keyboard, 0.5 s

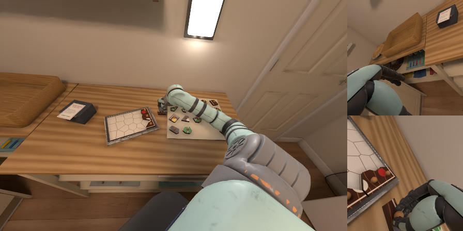R -22 489 484, 1 100 0, -55 1 84, 7, tips 12 28 104, 19 48 105, 5 48 105. L -520 276 -130, 0 100 0, 67 0 -74, 81, tips 13 10 103, 18 -89 104, 3 -90 105. Base. Head -42 42. Camera 578, 7 73 68, 100 -9 0

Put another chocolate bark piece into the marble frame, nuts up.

R> a108 f2 w27 q11 x7
